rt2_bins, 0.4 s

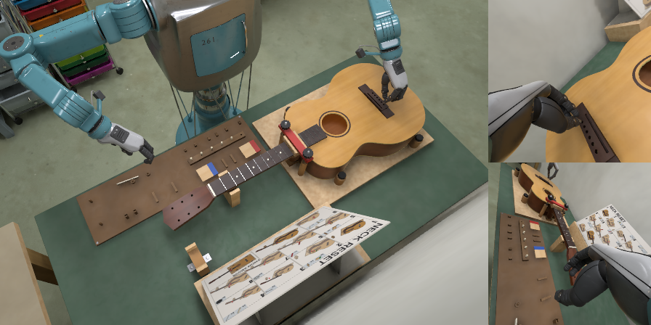R 366 -401 204, 0 0 -100, 77 64 0, 41, tips 15 19 125, 24 74 126, 6 74 125. L 561 385 155, 6 2 -100, -100 0 -6, 0, tips 15 -40 124, 24 -53 126, 6 -52 126. Base. Camera 919 -389 1089, -38 24 -89, 52 85 0

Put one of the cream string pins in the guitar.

0 128 128 128 128 128 128 147 128 128 128 128 128 128 128 128 128 128 128 122 129 126 128 255 128 128 128 128 128 128 128 128 128 128 128 128
